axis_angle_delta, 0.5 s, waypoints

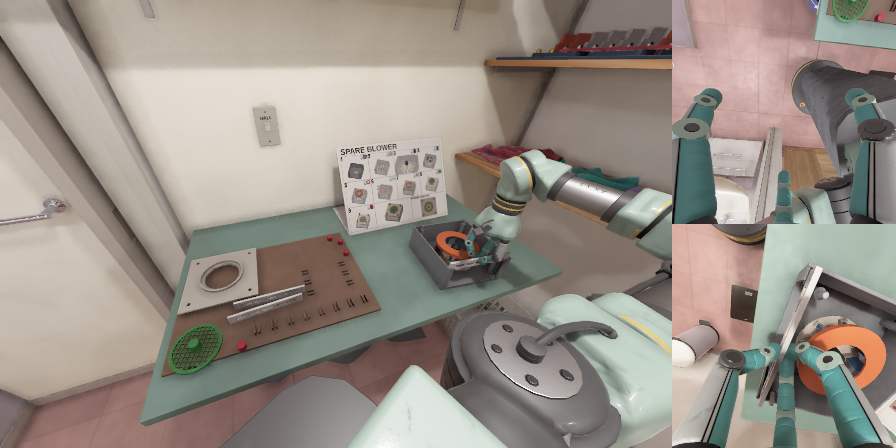R 151 -637 102, -1 4 -100, 77 -63 -3, 1, tips 0 -11 146, 7 3 146, -3 5 143. L 319 265 347, 0 0 -100, 22 -98 0, 142, tips 0 82 147, 71 -41 147, -71 -41 147. Base. Head -42 36. Camera 88 -60 528, 60 -54 -59, -67 -74 0

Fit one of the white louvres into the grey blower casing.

right position: 0.0 0.0 -2.7; gripper: 1.7; thumb: -0.2 2.3 -1.4; index: -1.9 -1.8 -1.7; middle: 2.0 -1.5 -1.7
left position: 0.0 0.0 0.0; rotation: -0.99 -0.11 0.04 0.1
base: 0.0 0.0 0.0
